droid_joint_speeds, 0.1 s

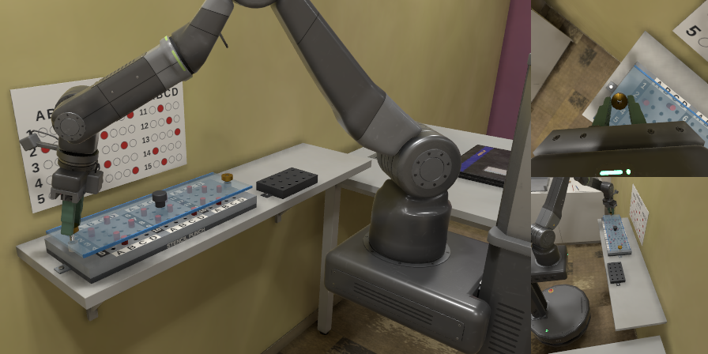R joints -49 51 69 -2 48 8, 535 436 88, 16 14 -98, 67 -74 0, 29. Torso joints 487. Base. Camera -270 814 498, 61 -71 -36, -76 -65 1

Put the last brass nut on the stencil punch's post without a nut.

[-0.01, 0.06, -0.02, 0.00, -0.04, 0.01, 0.86, 0.000, 0.000, 0.000, 0.00]
